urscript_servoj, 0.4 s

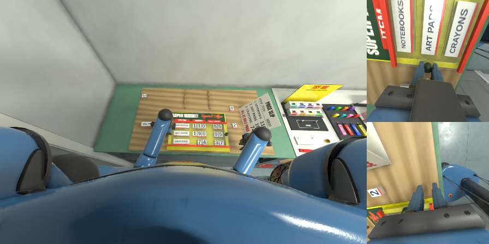R joints 34 -12 117 0 -105 -124, 313 -371 889, 0 0 -100, -100 0 0, 24. L joints -19 -1 106 0 -104 -76, 406 105 881, 0 0 -100, -100 8 0, 21. Torso joints 762. Base. Camera 93 2 1667, 44 1 -90, 3 -100 0
servoj([0.5889, -0.2014, 2.0421, -0.0004, -1.8397, -2.1567]) # right
rq_move(191) # right
servoj([-0.3266, -0.0261, 1.8443, 0.0020, -1.8194, -1.3234]) # left
rq_move(198) # left
set_torso([0.762])
set_base([0.000, 0.000, 0.0000])

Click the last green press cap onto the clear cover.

servoj([-0.3238, -0.0288, 1.8154, 0.0020, -1.7869, -1.3261]) # left
rq_move(224) # left
set_base([0.000, 0.000, -0.0002])
